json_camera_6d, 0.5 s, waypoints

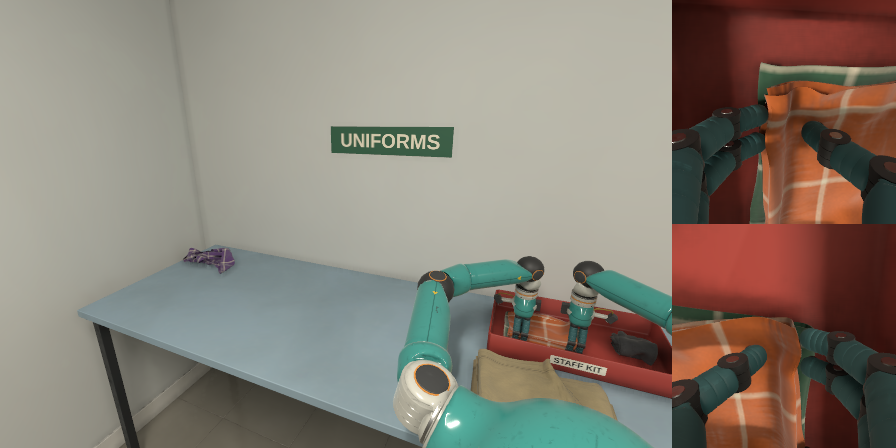R 688 351 1071, 6 93 37, -46 35 -81, 24, tips 0 -21 145, 12 20 147, -12 20 147. L 567 337 1136, 9 90 43, 45 -42 79, 24, tips 0 22 145, 12 -19 146, -12 -20 147. Base. Camera 735, -3 -95 -32
{"right": {"position": [0.688, 0.351, 1.071], "rotation": [0.885, 0.127, -0.447, -0.462, 0.355, -0.813], "gripper": 0.024, "thumb": [0.000, -0.021, 0.145], "index": [0.012, 0.020, 0.147], "middle": [-0.012, 0.020, 0.147]}, "left": {"position": [0.567, 0.337, 1.136], "rotation": [-0.887, -0.120, 0.446, 0.452, -0.422, 0.786], "gripper": 0.024, "thumb": [0.000, 0.022, 0.145], "index": [0.012, -0.019, 0.146], "middle": [-0.012, -0.020, 0.147]}, "base": [0.000, 0.000, 0.000]}

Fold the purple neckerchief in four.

{"right": {"position": [0.687, 0.339, 1.067], "rotation": [0.885, 0.128, -0.447, -0.462, 0.356, -0.813], "gripper": 0.031, "thumb": [0.000, -0.025, 0.145], "index": [0.012, 0.023, 0.147], "middle": [-0.012, 0.024, 0.147]}, "left": {"position": [0.567, 0.325, 1.131], "rotation": [-0.887, -0.120, 0.447, 0.453, -0.422, 0.785], "gripper": 0.031, "thumb": [0.000, 0.025, 0.146], "index": [0.012, -0.023, 0.146], "middle": [-0.012, -0.024, 0.147]}, "base": [0.000, 0.000, 0.000]}
